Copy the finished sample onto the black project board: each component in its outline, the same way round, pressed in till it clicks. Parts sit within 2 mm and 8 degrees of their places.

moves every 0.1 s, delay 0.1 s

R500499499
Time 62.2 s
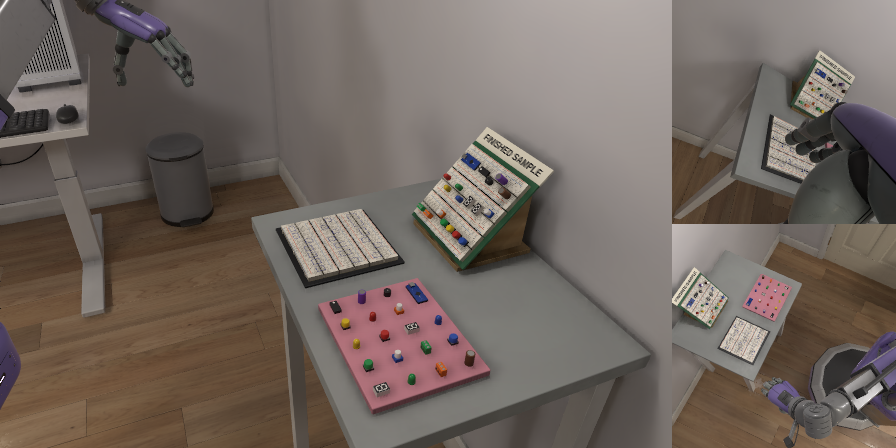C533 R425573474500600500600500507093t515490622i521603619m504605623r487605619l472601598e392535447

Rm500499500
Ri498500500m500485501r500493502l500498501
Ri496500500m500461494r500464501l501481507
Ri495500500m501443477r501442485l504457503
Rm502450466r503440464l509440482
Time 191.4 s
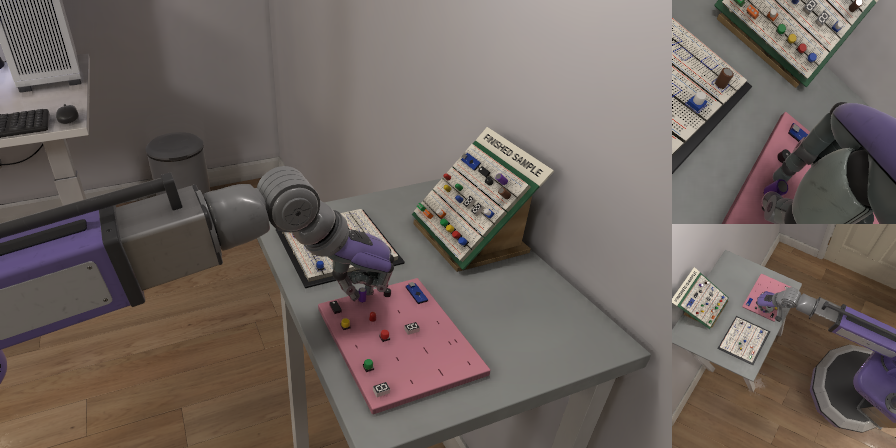C533 R512635407500600500593500537000t515536622i516560622m507532575r492529568l483531560e464587383

Ri500498500m500501503r499501500l500500503
Rt501503499r499501501
Rm500501502l501500503
Rm500500502
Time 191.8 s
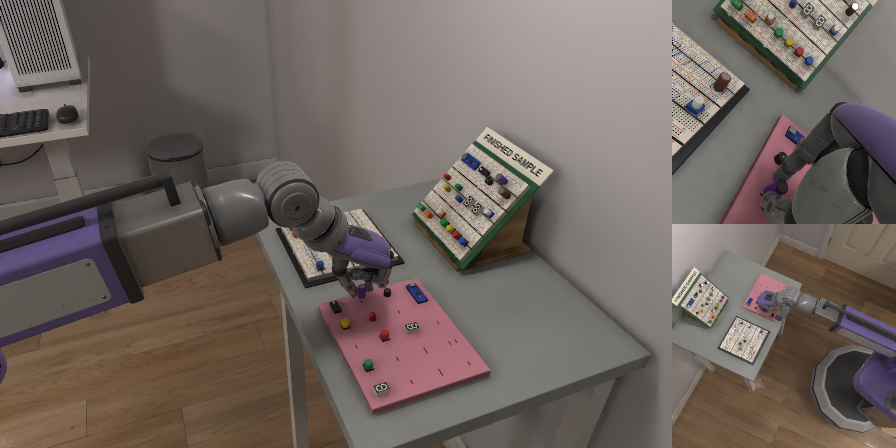C533 R512633407500600500593500537000t516536622i516560622m507533577r492530570l483531562e464586383

R500498499r500499500
R500496499
R500493499
R499489499t500503499r500500499l500500502
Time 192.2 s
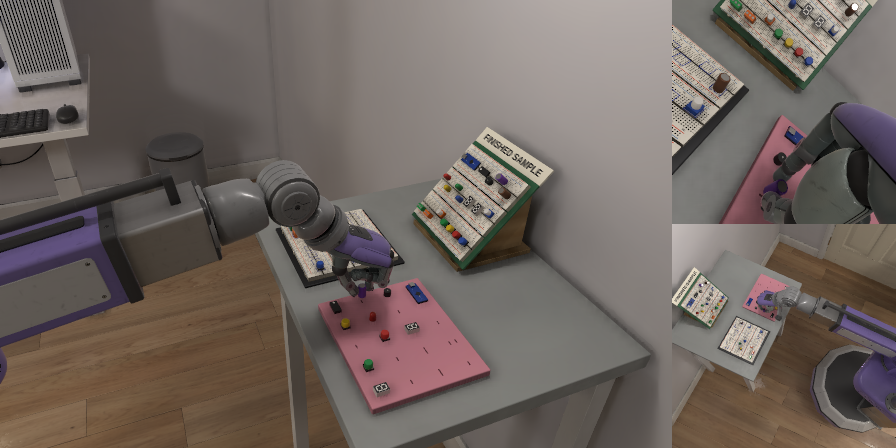C533 R512633407500600500593500537000t516536622i516560622m507533579r492529571l483531563e464585383

R499485500
R500485503
R502488507
R503491513
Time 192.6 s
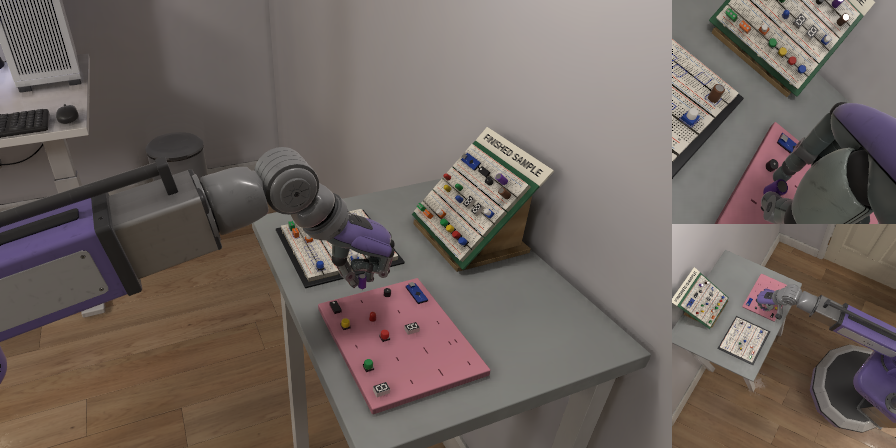C533 R512628408500600500593500537000t516536622i516560622m507533579r492529572l482531564e464581384

R505494519
R506496526
R508497532
R509498538
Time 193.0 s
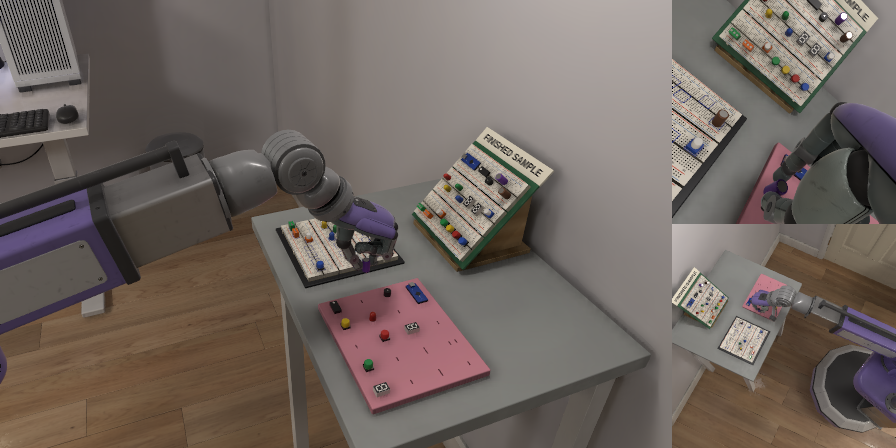C533 R514625416500600500593500537000t516536622i516560622m507533579r492529572l482531564e467579390

R510499541
R509500540
R508500537
R507501530
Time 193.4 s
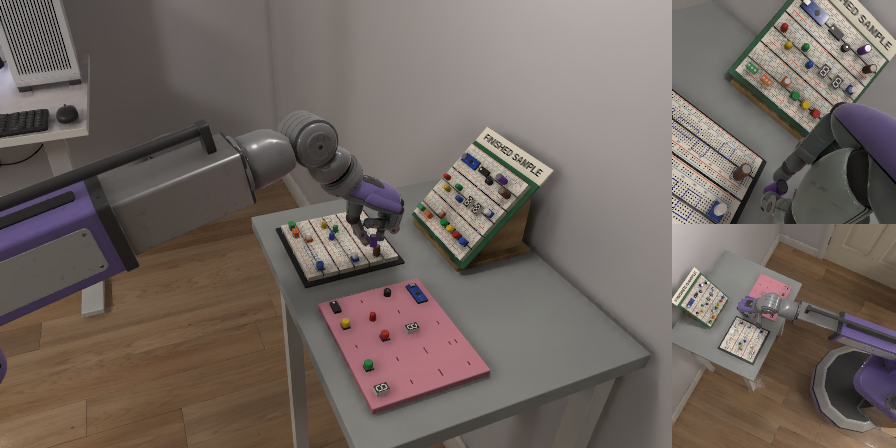C533 R517625432500600500593500537000t516536622i516560622m507533579r492529572l482531564e472579405

R506502524
R504504518
R502506512
R501510505
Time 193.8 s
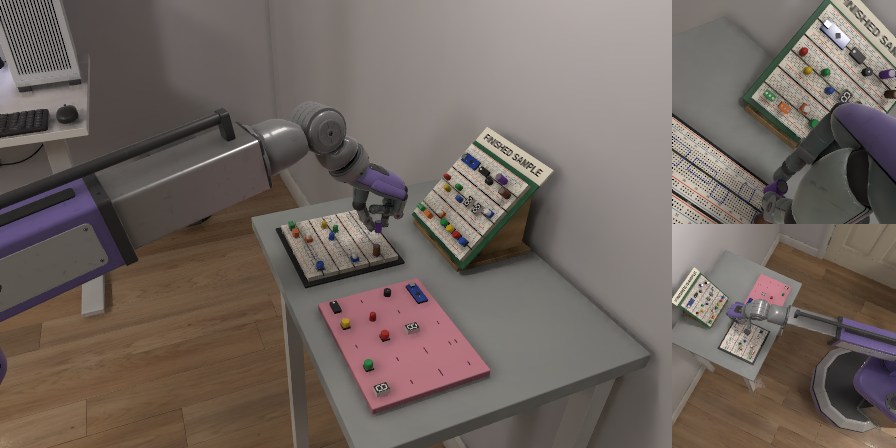C533 R520627443500600500593500537000t516536622i516560622m507533579r492529572l482531564e475580415

R500513501
R499512499
R499508499
hold
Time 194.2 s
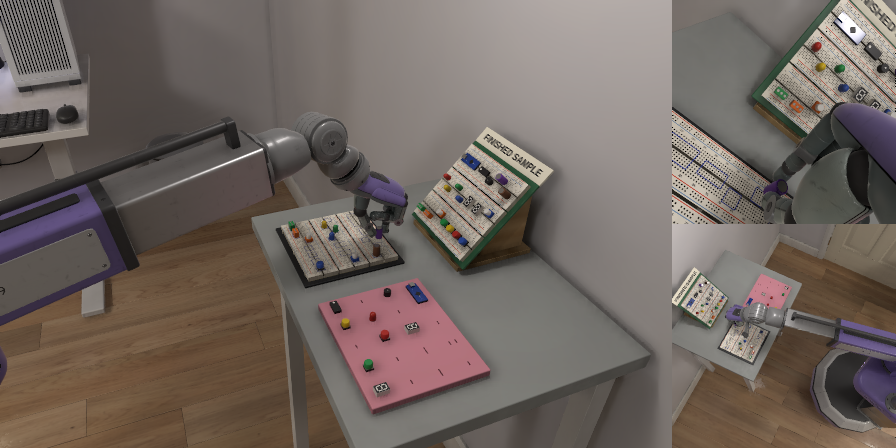C533 R520632444500600500593500537000t516536622i516560622m507533579r492529572l482531564e475584416

hold
hold
R500501499500499500500
R500503499500497500500
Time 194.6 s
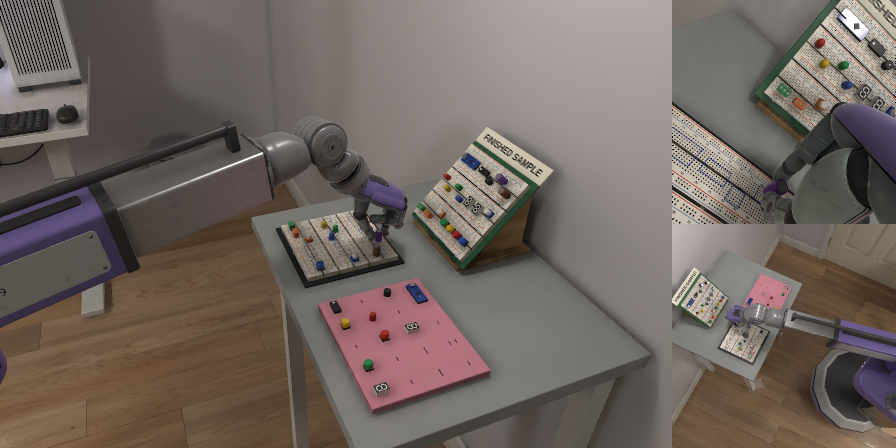C533 R520633444500600500593500537000t516536622i516560622m507533579r492529572l482531564e475585416

R500504499
R499503499
R499502499
hold
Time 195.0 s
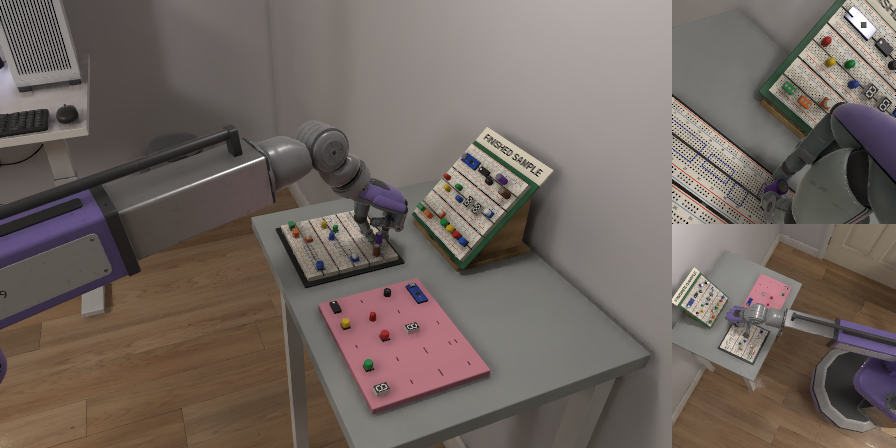C533 R520634444500600500592500539000t516536622i516560622m507533579r492529572l482531564e475586415

hold
hold
R500498499
hold
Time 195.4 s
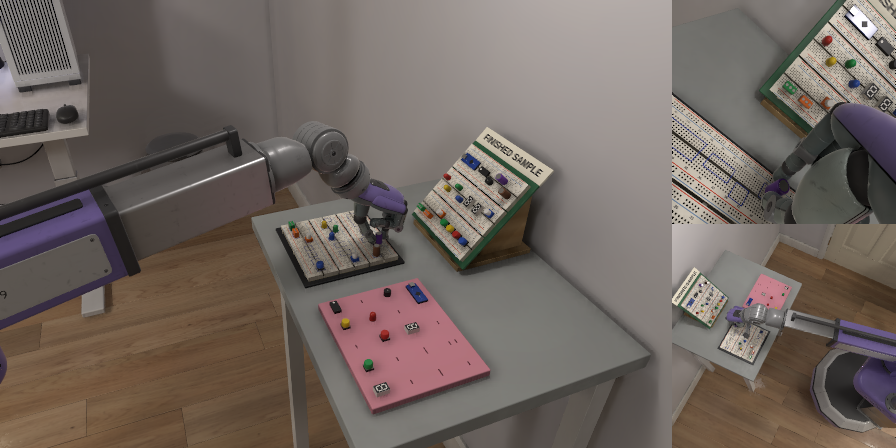C533 R520635444500600500592500539000t516536622i516560622m507533579r492529572l482531564e475586415

R499498499
hold
R499500500
R499501500
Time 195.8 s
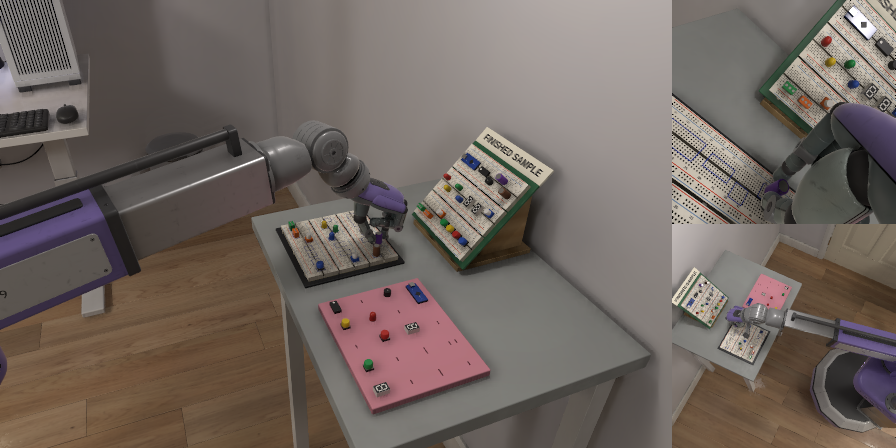C533 R520634444500600500592500539000t516536622i516560622m507533579r492529572l482531564e475586415

hold
hold
R500499499
hold
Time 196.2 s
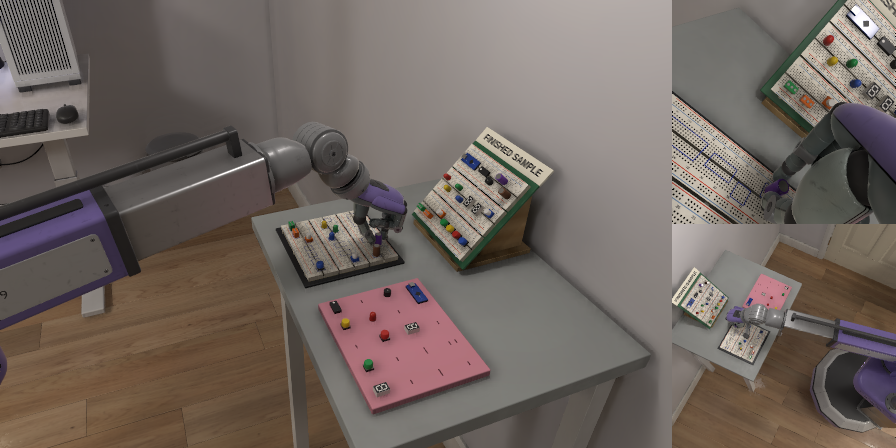C533 R520635444500600500592500539000t516536622i516560622m507533579r492529572l482531564e475587415

hold
R499500499t501507498i500494499r500500498l501501500
R499501499t501508497i500493498m500500497r500500496l501500498
R499502499t501510497i501492498m500499496r500499496l501500497
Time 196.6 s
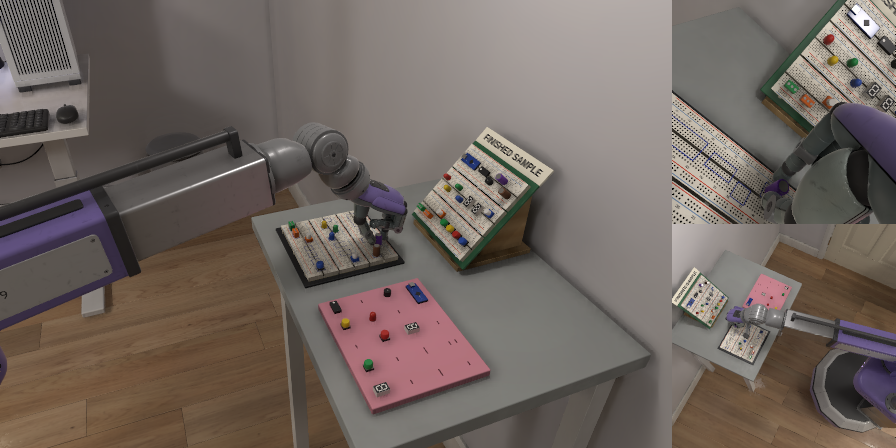C533 R520635444500600500592500539000t516536622i516560622m507533579r492530571l483531563e475587415

Rm500499496r500499496l501500496
R500501499m500499496r500499496l501500497
Ri501491498m500499496r500500496l501500497
hold
Rm500500497r500500497
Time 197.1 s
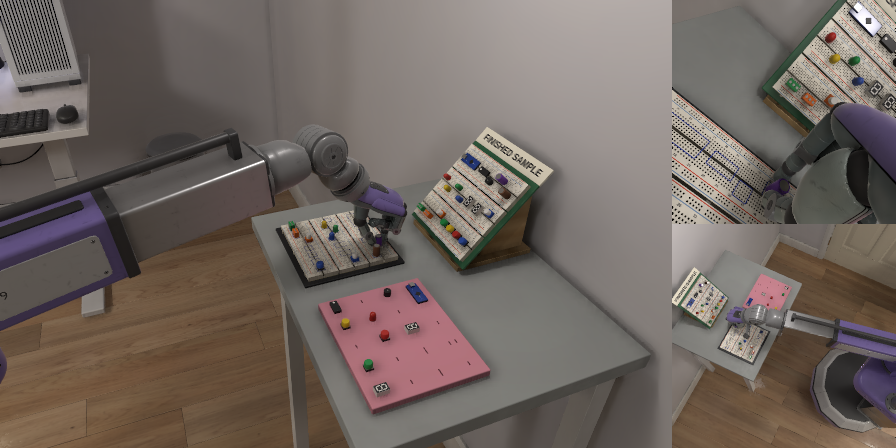C533 R520636444500600500592500539000t516537622i516559622m507532572r492529565l483531558e475588415

hold
R499499499t501505498i501496499m500500499r500500499
Rt500501500i500501500m500500501r500500501
R500498499t500499500l500500501
hold
Rt500499500i499500500
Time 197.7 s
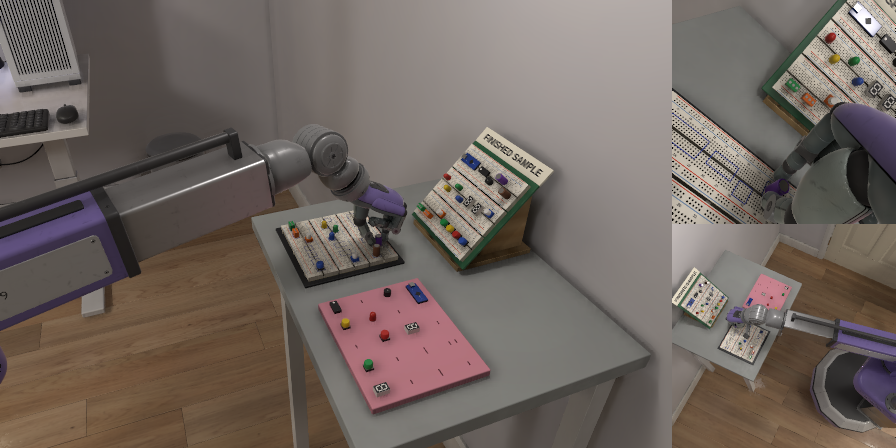C533 R520636444500600500592500539000t516536622i516561622m507532571r493528566l483531557e475587415

Rt500499499i500501500
R499494499t500495500i499505501m500500501
R499487499t499491500i499507501m500502505r499501505l500500506
R499480496m500502507r499501506l500500505
R498475489500501500500m500501505r499500506l499502507
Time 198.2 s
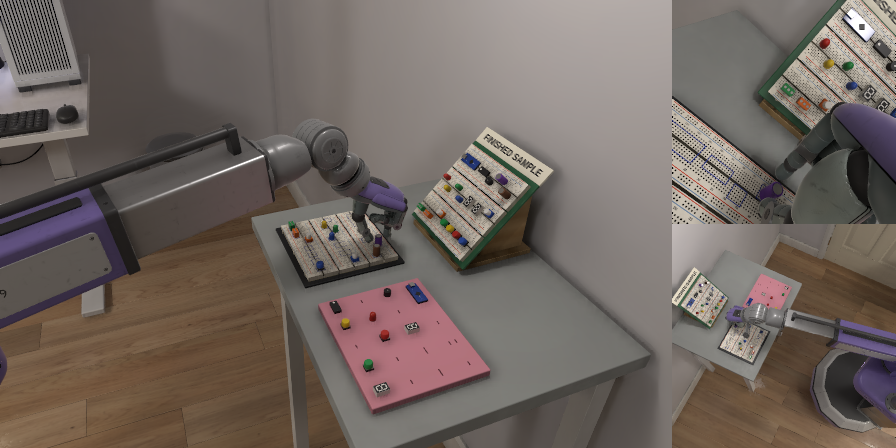C533 R520633444500600500592500539006t516529622i515567623m507533575r492529569l483530561e475586415

R497477475t500499500m500500507r500500505l500501506
R495485460m500501506r500501503l500501505
R494493448500501500500m500501505r500501503
R493497443m500501503r500501502l500501502
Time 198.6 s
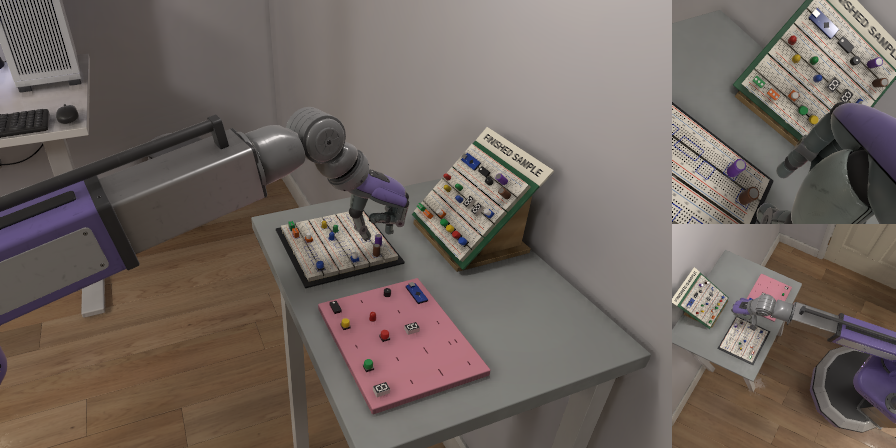C533 R519625433500600500592500538010t515526622i515568623m507534583r492530575l482531567e474579407

R493499443m499502503r500501502l500501502
R493500443499501500500l500501502
R494501449
R494504455
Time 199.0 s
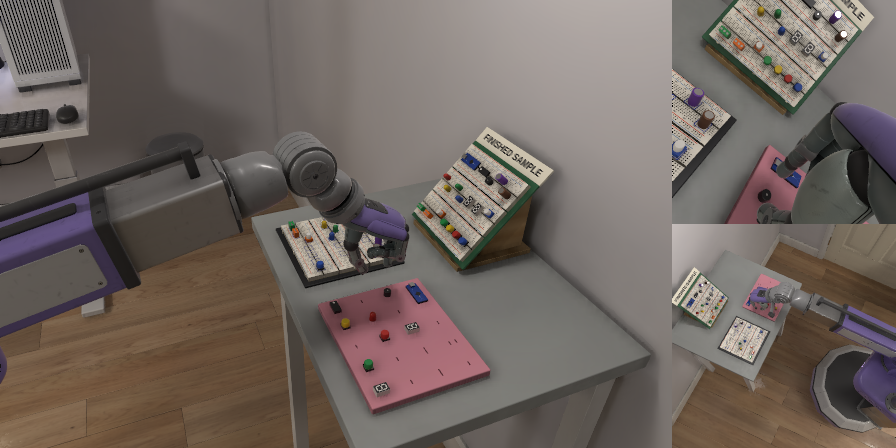C533 R517625410501600500593499537011t515527622i515568623m506536586r492531578l482532569e470579388

R496509466500501501500m500500501l500500501
R497514478
R499515488
R499512495
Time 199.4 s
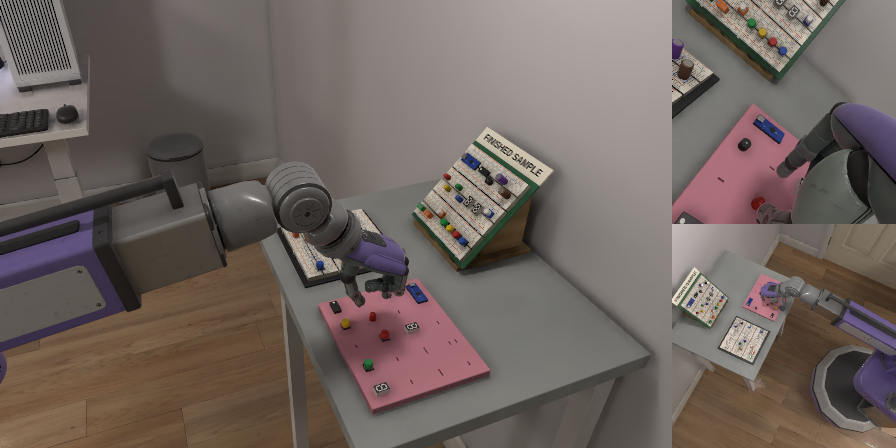C533 R516630398500600501593500536011t515527622i515568623m506536587r492531578l482532570e468582376

R499507498
hold
hold
hold
R500502499
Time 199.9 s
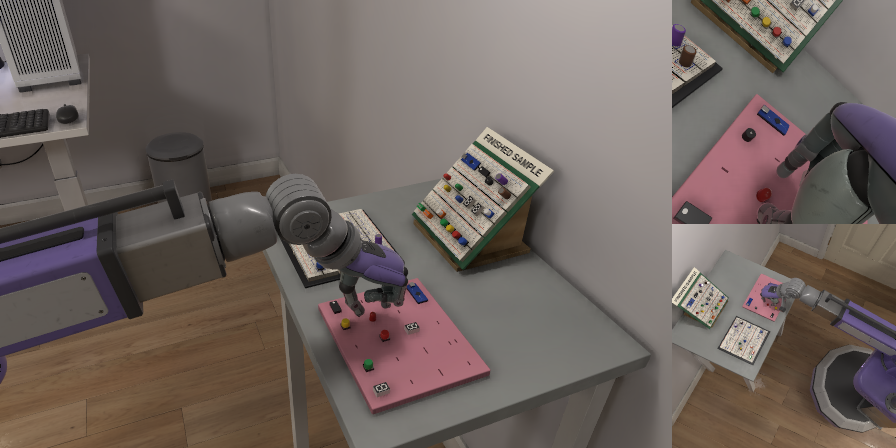C533 R515633397500600500593500536011t515527622i515568623m506536587r492531578l481532570e468585375

R500506499
R499508499
R499507500
R499504500
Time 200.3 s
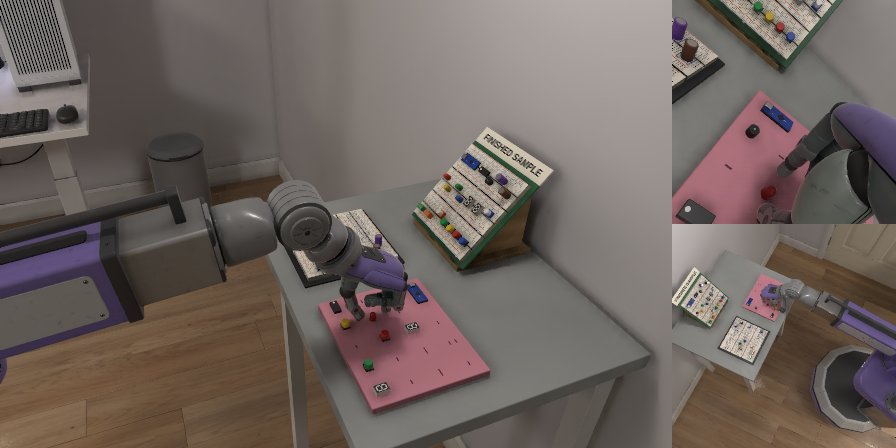C533 R516635397500600500593500536011t515527622i515568623m506536587r492531578l481532570e468587375

R500502499
hold
Rt500503500i501495499
R499499499t500507500i501494499
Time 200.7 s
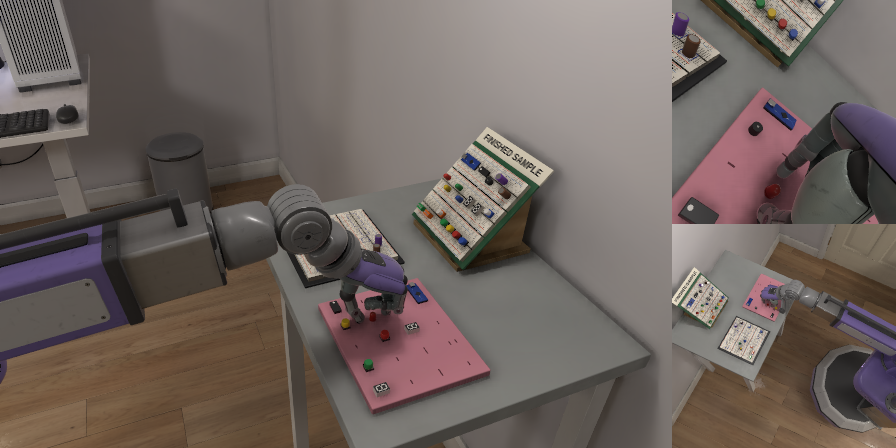C533 R516636397500600500593500536011t515527622i515568623m506536587r492531578l481532570e468588375

Rt500505500i501496499
Rt500504500i500497500
Rt500504500i500496500
hold
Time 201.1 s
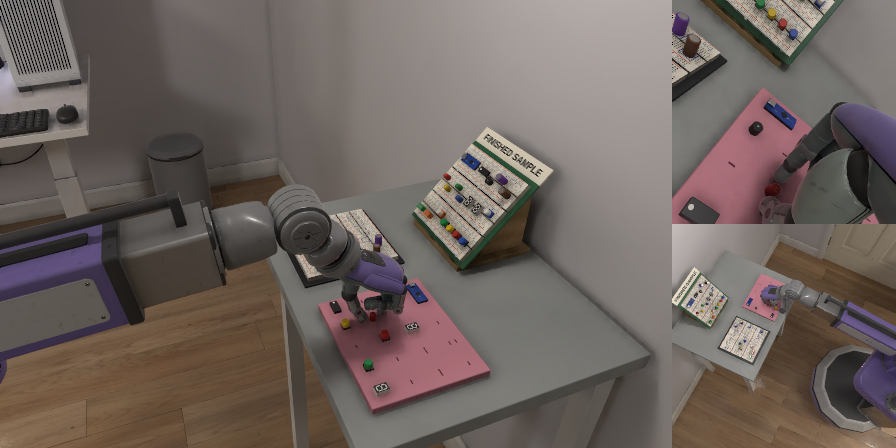C533 R516636397500600500593500536002t515533622i516562622m506536587r492531578l481532570e467588375

Rt500505499i500501500m500500499l501500500
Rt501510497i501495499m500499497r500500497l501499498
Rt500501500i500499500m501500500r500501500l500500501
Rt500501500i501495499l500500501
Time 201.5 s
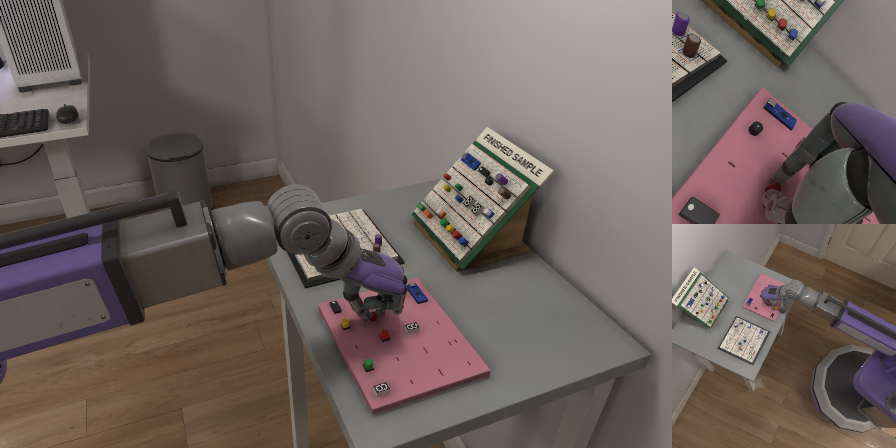C533 R516636397500600500593500536000t516539621i516560622m506536585r492531577l482532569e467588375

Rt500505498i501491498m500499497r500499497l501500499
Rt501508497m500498496l502499496
Rt501505498i501496499m500498496r500499496
Rm500498496r500499496l502499496
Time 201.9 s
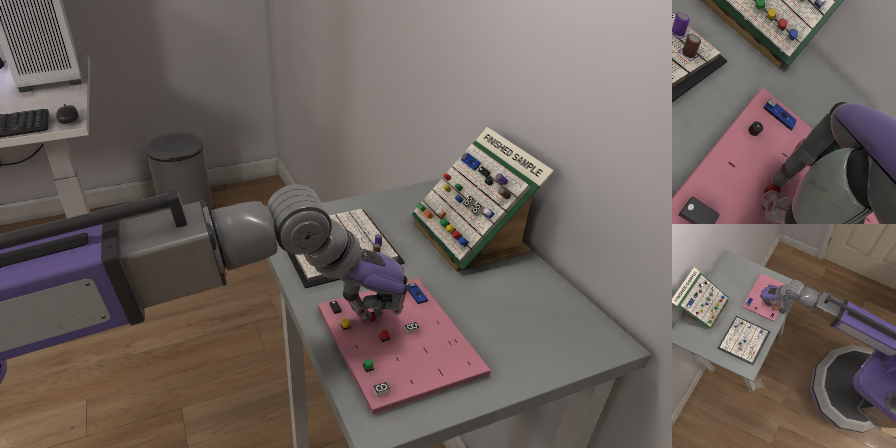C533 R516636397500600500593500536000t515537622i517557621m507535583r492530575l483531567e467588375

Rm500498496r500499496l501500497
Rt500505499i500497499m500499496r500499496
R499497499m500500498
R499494499m500501499
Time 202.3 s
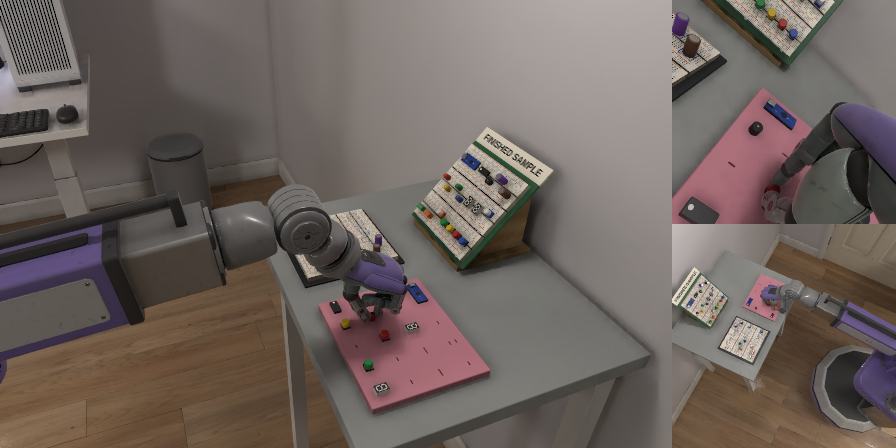C533 R516636397500600500593500536000t516537622i517557621m507533578r492529571l483531563e467588375

R500492499i500498499m500501500
R500492499l500500501
Rm500500501r499500499
R499497499r499500500
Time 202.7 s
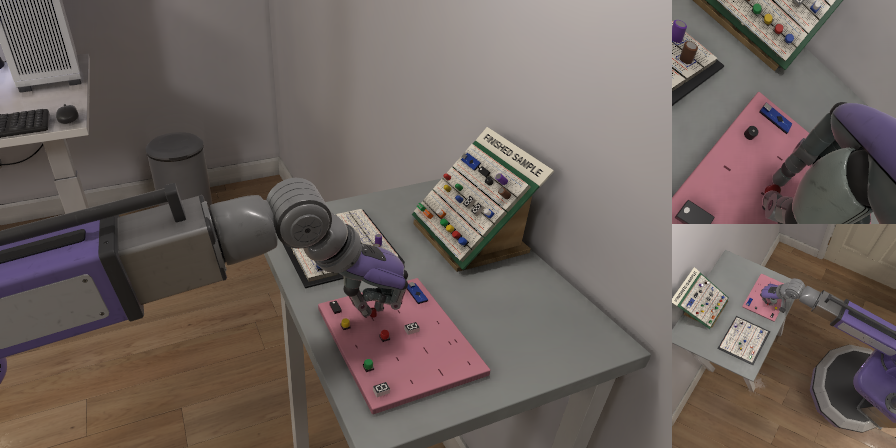C533 R516634397500600500593500536000t515537622i516558621m507534578r492529571l483531563e468586375

Rl501501502
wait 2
R500496499
R500493499
R499488499
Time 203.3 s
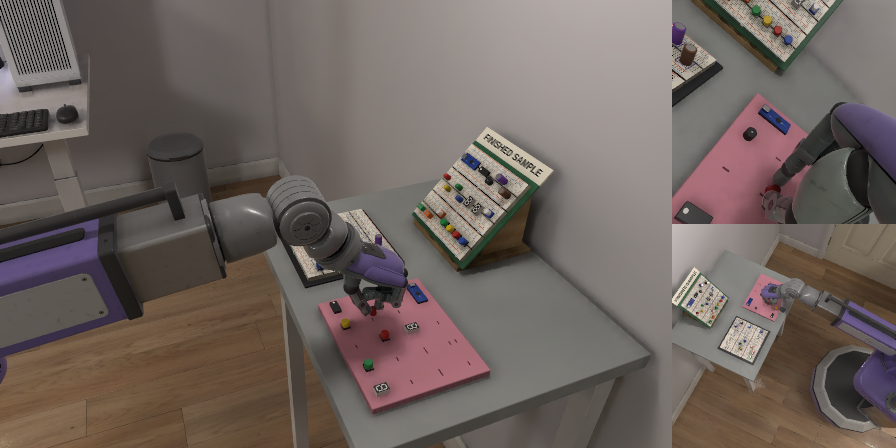C533 R516633397500600500593500536000t515537622i516558621m507534579r491530572l483531564e468586375

R499485500
R498485503
R498487507
R496491512499500500500
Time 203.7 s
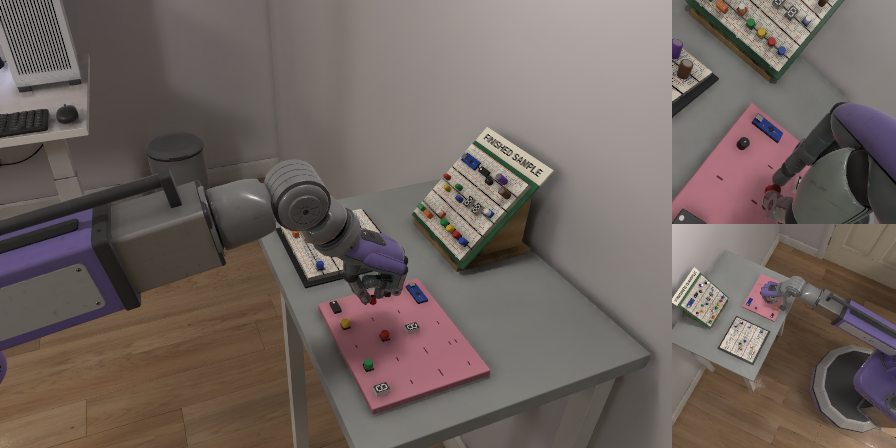C533 R515628398500600500593500536000t515537622i516558621m507534579r491530572l483531564e467581376

R495494518
R493496525
R492497530500500501500
R490498537
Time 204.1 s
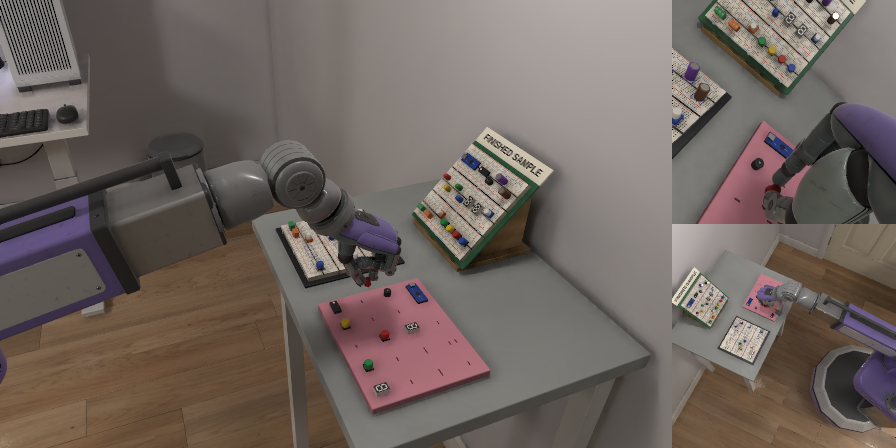C533 R513626407500600499593501536000t515537622i516558621m507534579r491530572l483531564e466579382

R489498543500500501500
R487499549
R486499552500500501500
R485499553500499502500
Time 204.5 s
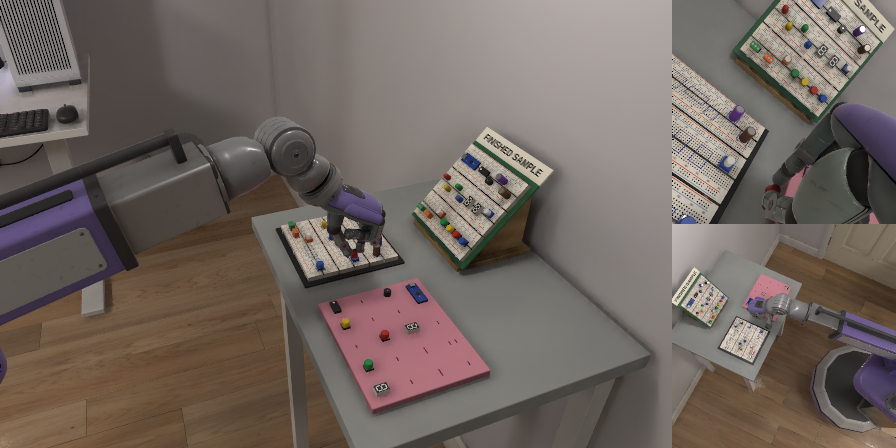C533 R508625425498600498593502536000t515537622i516558621m507534579r491530572l483531564e464578397

R486499553
R487499551500500501500
R487499548500500501500
R488500542500500501500
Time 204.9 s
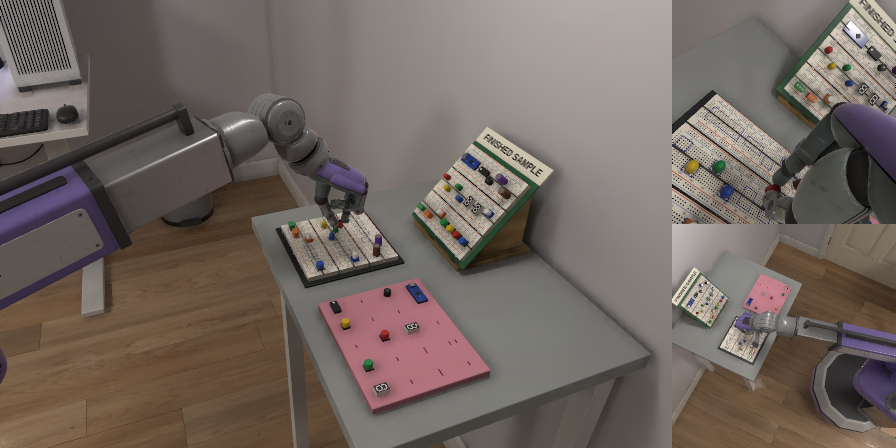C533 R502625446496600497593505536000t515537622i516558621m507534579r491530572l483531564e461578416

R490501536500500501500
R492502530
R494502523
R495504517
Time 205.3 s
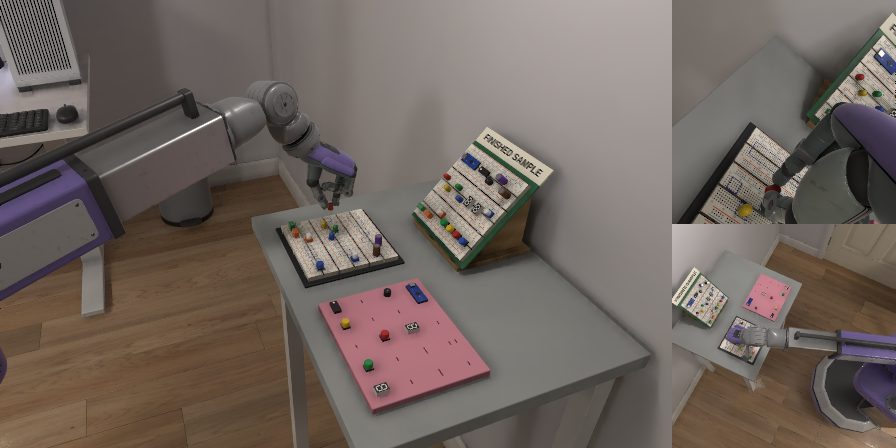C533 R499626461495600497593506536000t515537622i516558621m507534579r491530572l483531564e459578430

R496507511
R498511505
R500513501
R500511500
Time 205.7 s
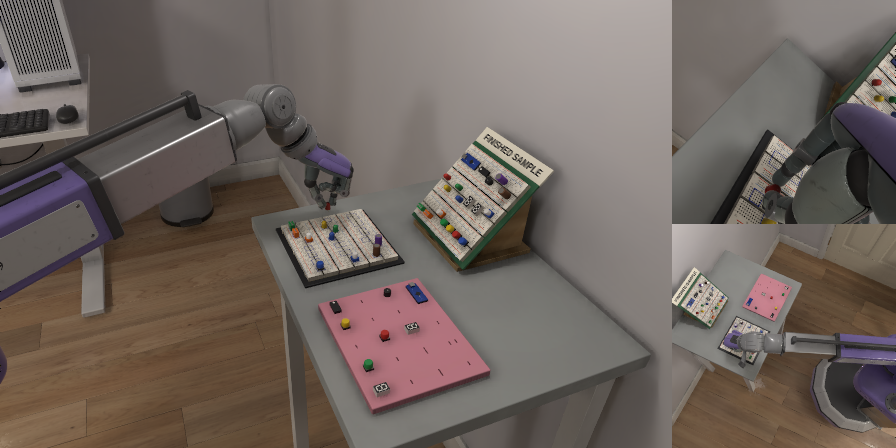C533 R497630465495600497593506536000t515537622i516558621m507534579r491530572l483531564e458580435

R499508499
R499503499
hold
hold
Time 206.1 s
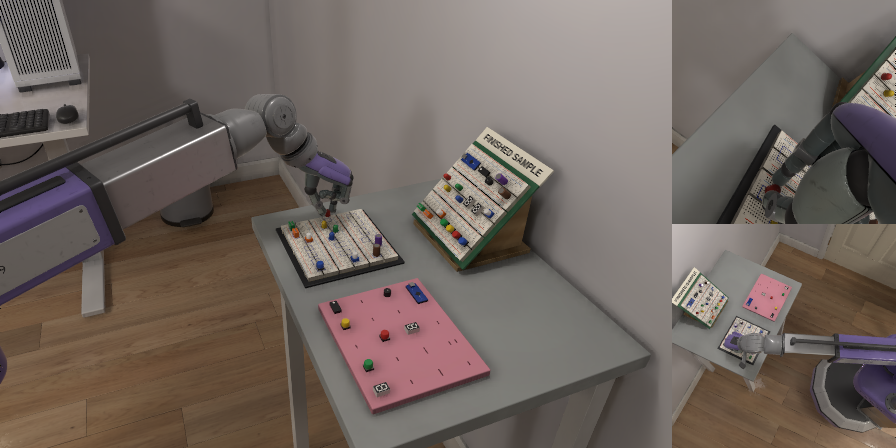C533 R497633465495600497593506536000t515537622i516558621m507534579r491530572l483531564e458584435

R500501499500501500500
R500502499500502500500
R500503499
R500503499
hold
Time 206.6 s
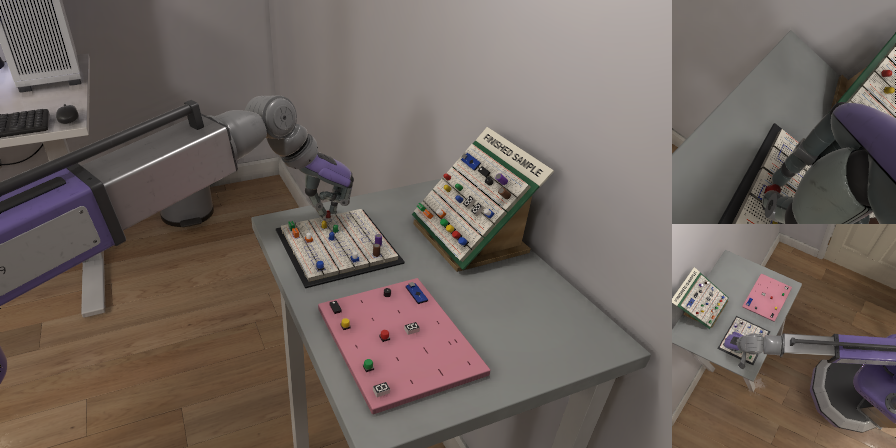C533 R498634465495600497594506535000t515537622i516558621m507534579r491530572l483531564e458585435

hold
hold
R499501499t502509496i501494498r500500498l501500500
R499502499t502510496i501493498m500500497r500499496l501500498
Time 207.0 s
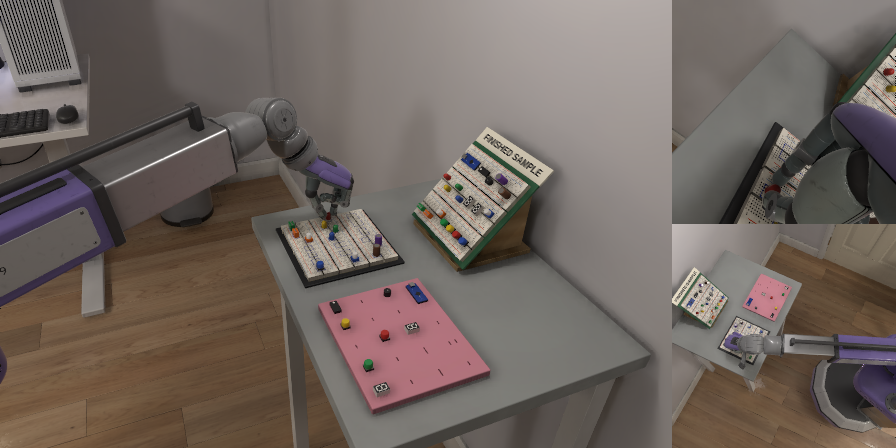C533 R498635465495600497594506535000t515537622i516558621m507534579r491530572l483531564e458585435

R500502499i501492498m500499496l501500496
R500502499t501509497m500499496r500499496
Rm500499496r500499496l501500497
Rm500499496r500500496l501500497
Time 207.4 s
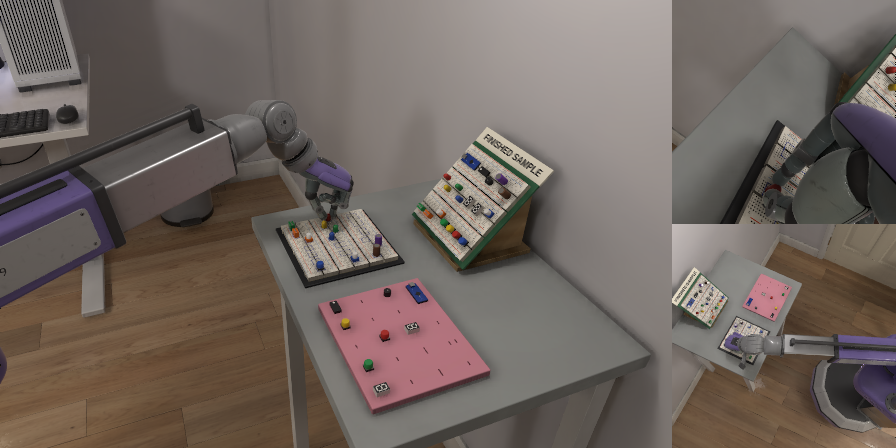C533 R497636465495600497594506535000t516538621i516557621m507533575r492529568l483531560e458586435

hold
Rm500500497r500500497
hold
Rt501505498i501497499m500500499r500500499
R500499499t500501500i500501500m500500501r500500501l500500501
Rt500499500
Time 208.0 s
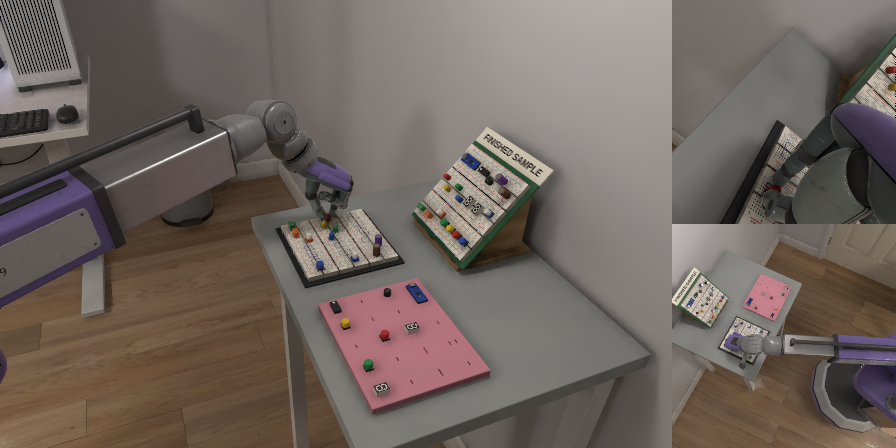C533 R497636465495600497594506535000t516538622i516557621m507532570r492528565l483531557e458586435

R500498499
Rt500499499i500501500m500500501
Rt500499500
R499495499t500495500i499505501m500500501
R499488499t500492500i499508501m500501503r499502505l500500502
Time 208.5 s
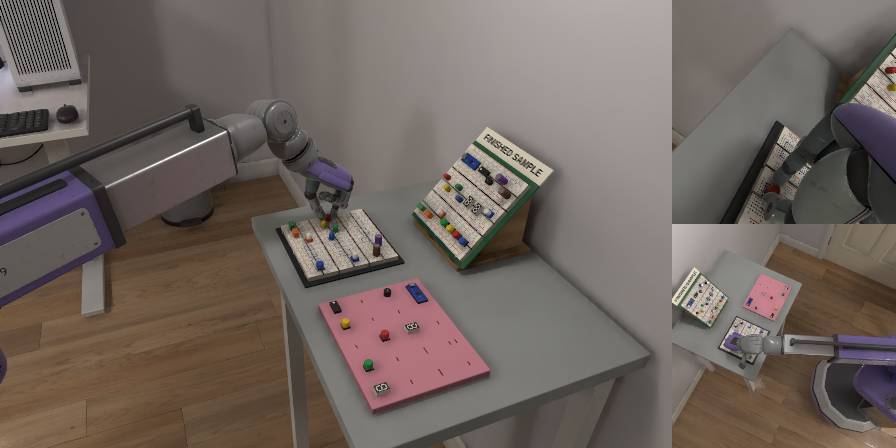C533 R498636465495600497594506535000t515535622i517559621m507532572r492528566l483531558e458586435

R500480496t500492500i499509501m500502511r500501505l500499506
R501474489m500502510l500501510
R502476475500500499500m500502506r500501503l500500506
R503485458m500501503r499501503l500502507
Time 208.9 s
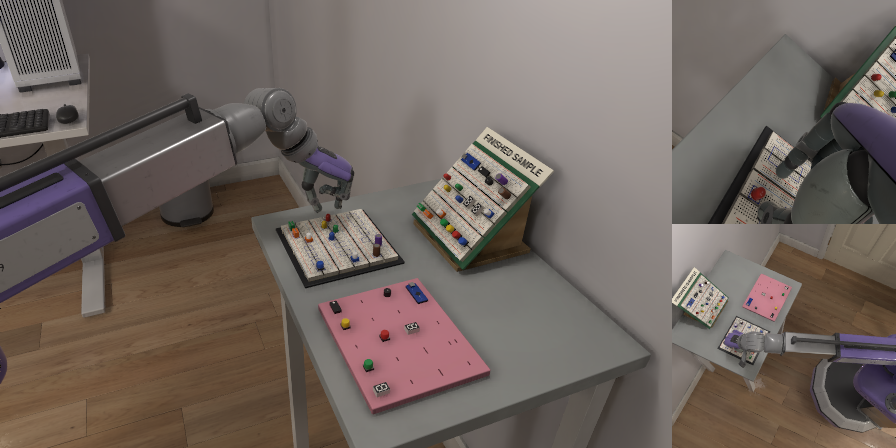C533 R498629463495600497594506535009t515527622i516568623m507534581r492529571l483530563e458580433

R504493447501500499500m500501503r499501503
R505497442501500499500m499501503r500501503l500501502
R505499440m499501503r500501503l500501502
R505499441500499499500l500501502
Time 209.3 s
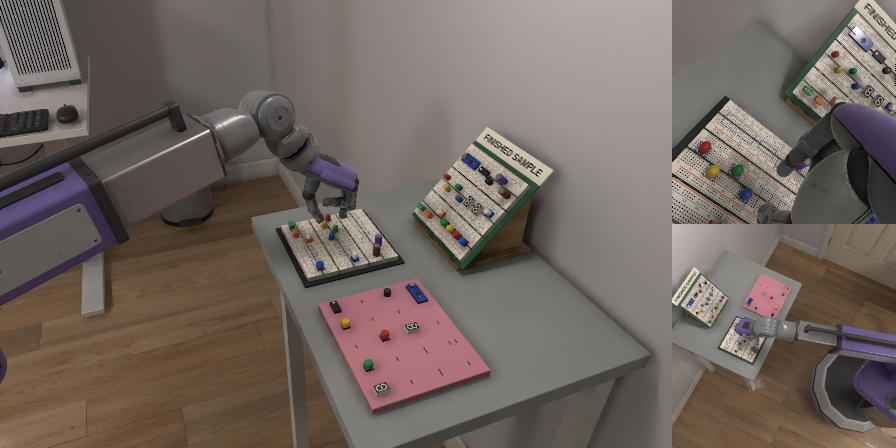C533 R500625444497600498594504535011t515527622i515569623m507535585r491531576l482532569e458578416

R505499441500499499500
R505499440
R505499441500500499500
R505499442
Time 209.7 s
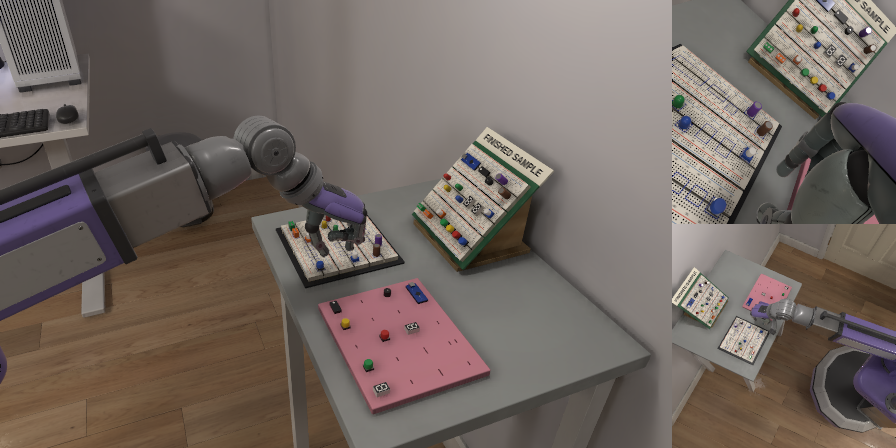C533 R502625420498600499593502536011t515526622i515569623m506536586r491532578l481532570e458579394

R504501447500500499500
R503504454500500499500
R503509465500500499500
R502514477
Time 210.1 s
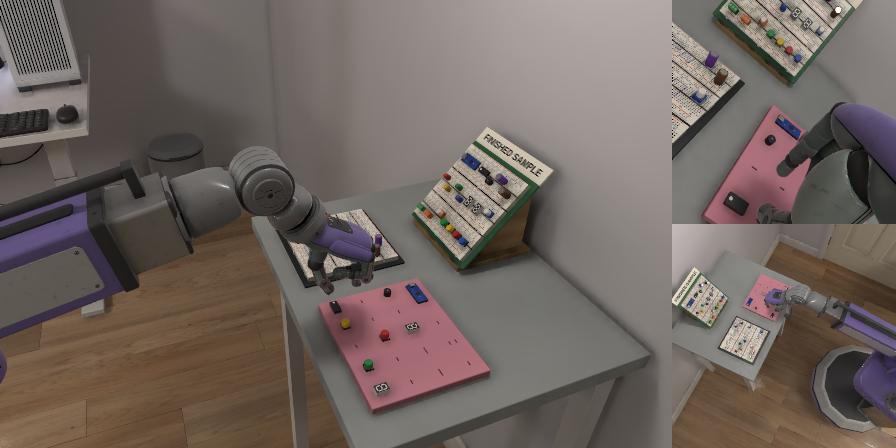C533 R505626399499600500593501536011t515526622i515569623m506536586r491532578l481532570e457580376

R501516489
R500513496
R500507498
hold
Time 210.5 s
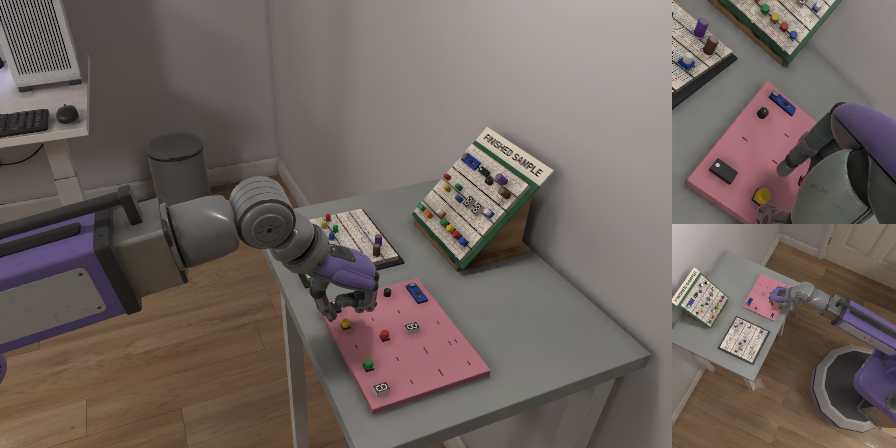C533 R505632393500600500593500536011t515526622i515569623m506536587r491532578l481532570e458585371

R499500499
hold
hold
R499502500
R499505500
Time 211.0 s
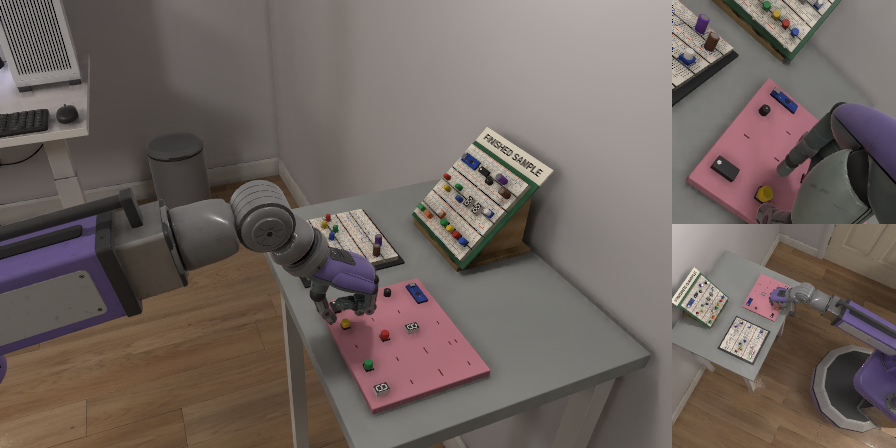C533 R505633393500600500593500536011t515526622i515569623m506536587r491532578l481532570e457585371

R499507499
R500507499
R500505499
hold
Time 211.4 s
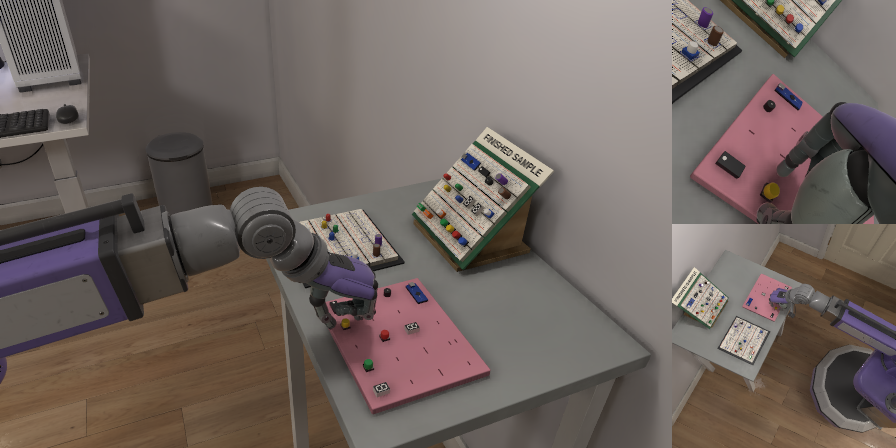C533 R505636393500600500593501536011t515526622i515569623m506536587r491532578l481532570e457588372

R499500499
Rt500501500i500502500
Rt500504500i500499500
Ri500495500
Rt499504500i500492499
